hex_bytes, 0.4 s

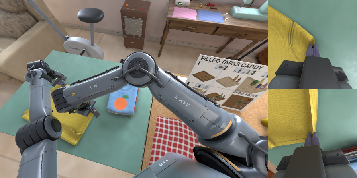R -274 594 129, -7 100 2, 36 0 93, 7. L -538 593 322, -12 99 5, 36 0 93, 3. Camera 1409, 0 90 43, 100 0 0

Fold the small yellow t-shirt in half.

8067EB78F800800800EC780F7E273D8018207FFFD6
